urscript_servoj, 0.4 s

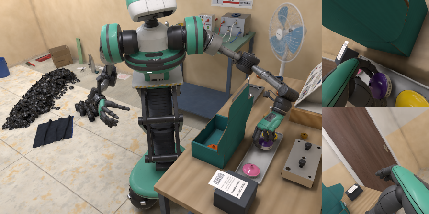R joints -28 14 14 138 82 -38 13, 387 -151 1034, 34 91 -24, 93 -29 25, 96, tips 15 -12 123, 21 106 124, 4 106 125, -13 107 122, -28 104 102. L joints 17 59 -4 79 92 -75 -82, 478 448 892, 19 7 -98, -38 93 0, 57, tips 16 -10 124, 24 -82 125, 6 -82 125, -10 -40 61, -21 -40 55. Torso joints 301. Base. Camera 1273 55 1651, -83 -3 -56, 2 100 -9
servoj([-0.4936, 0.2404, 0.2522, 2.4104, 1.4309, -0.6600, 0.2221]) # right
rq_move(0) # right
set_thumb([0.015, -0.012, 0.123]) # right
set_index([0.021, 0.106, 0.124]) # right
set_middle([0.004, 0.106, 0.125]) # right
set_ring([-0.013, 0.107, 0.122]) # right
set_little([-0.028, 0.104, 0.102]) # right
servoj([0.2941, 1.0298, -0.0740, 1.3822, 1.6135, -1.3046, -1.4381]) # left
rq_move(103) # left
set_thumb([0.016, -0.010, 0.124]) # left
set_index([0.024, -0.082, 0.125]) # left
set_middle([0.006, -0.082, 0.125]) # left
set_ring([-0.010, -0.040, 0.061]) # left
set_little([-0.021, -0.040, 0.055]) # left
set_torso([0.301])
set_base([0.000, 0.000, 0.0000])

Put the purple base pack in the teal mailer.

servoj([-0.4929, 0.2411, 0.2531, 2.4123, 1.4291, -0.6605, 0.2257]) # right
servoj([0.4083, 1.1301, -0.0641, 1.4731, 1.6693, -1.4188, -1.2892]) # left
rq_move(143) # left
set_thumb([0.016, -0.027, 0.123]) # left
set_index([0.023, -0.073, 0.124]) # left
set_middle([0.006, -0.072, 0.124]) # left
set_ring([-0.010, -0.041, 0.057]) # left
set_little([-0.021, -0.041, 0.053]) # left
set_base([0.000, 0.000, -0.0003])
